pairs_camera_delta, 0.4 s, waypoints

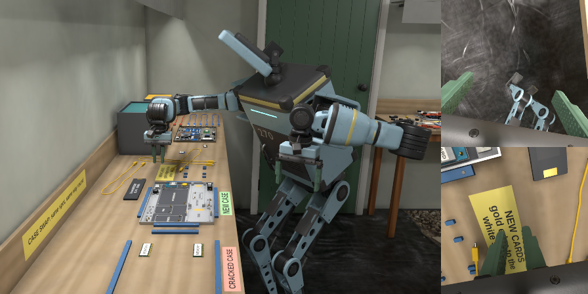R -261 55 1654, -2 96 27, -100 -2 -3, 22. L 234 110 1195, -1 96 28, -86 -15 49, 110. Base. Camera 591, 1 -96 -28

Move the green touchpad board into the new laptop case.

R: position x=+49 y=-47 z=+129 rotation rx=+0.0 ry=+0.5 rz=+0.1 | L: position x=+0 y=+0 z=+0 rotation rx=-0.1 ry=+0.0 rz=+0.0 | base forward=+0 left=+0 turn_left=+0.0
